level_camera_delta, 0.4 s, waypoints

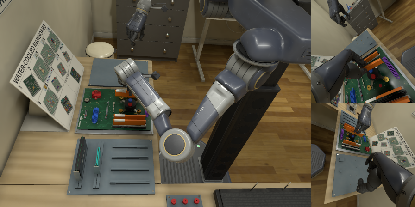R -21 663 1051, 0 100 0, -45 0 -90, 32, tips 15 15 109, 16 80 109, 6 44 74, -10 40 66, -21 39 60. L -32 719 754, 0 100 1, 5 1 -100, 0, tips 15 -40 124, 24 -54 126, 6 -55 125, -10 -43 56, -22 -42 51. Base. Camera 825, 8 72 69, 99 -10 0

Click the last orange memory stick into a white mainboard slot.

R500500500500500500501t500500500i500500500m500500500r500500500l500500500 L494505584502499501500t509448461i491532481m498525484r500500500l501500501 B500500500
